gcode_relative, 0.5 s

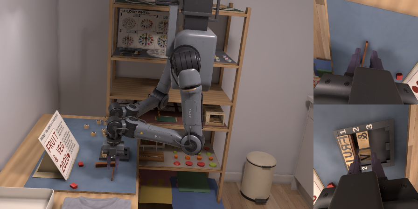R 355 -9 78, 1 -14 -99, -100 -6 0, 27. L 330 230 88, 0 0 -100, 100 6 0, 26. Base. Camera 158 1669 920, -1 -94 -33, -100 -2 8

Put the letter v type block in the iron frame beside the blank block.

T1 G91 G1 X-0.4 Y1.0 Z-13.1 A0.0 B0.0 C0.0 S18.9
